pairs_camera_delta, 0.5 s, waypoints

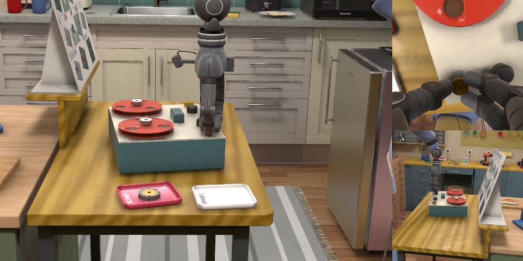R 30 -14 1458, -2 96 29, 11 -28 95, 11, tips 0 -18 176, 15 17 178, -15 15 178. Base. Camera 512, 2 -96 -29

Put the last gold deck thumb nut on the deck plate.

position x=-2 y=+0 z=+1 rotation rx=-0.8 ry=+53.6 rz=+16.4 grip=-11 thumb thumb_x=+0 thumb_y=+9 thumb_z=-4 index index_x=+0 index_y=-7 index_z=-3 middle middle_x=+0 middle_y=-7 middle_z=-2 | base forward=+0 left=+0 turn_left=+0.0
